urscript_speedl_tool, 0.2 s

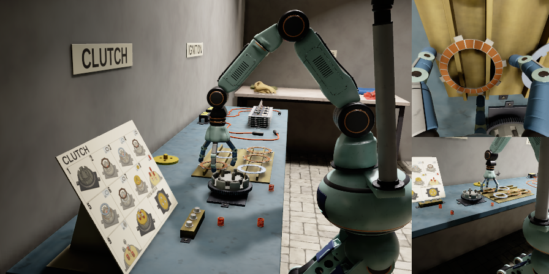R 55 450 1426, 3 100 -1, 73 -2 -69, 120, tips 0 -84 146, 52 30 146, -52 30 147. Base. Camera 476, 1 24 97, 100 -3 0

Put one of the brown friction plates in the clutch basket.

speedl(in_tool([-0.003, 0.002, 0.018, 0.00, 0.00, 0.00]), a=5)
rq_move(40)
set_thumb([0.000, 0.000, 0.000])
set_index([0.000, 0.000, 0.000])
set_middle([0.000, 0.000, 0.000])
set_base([0.000, 0.000, 0.00])
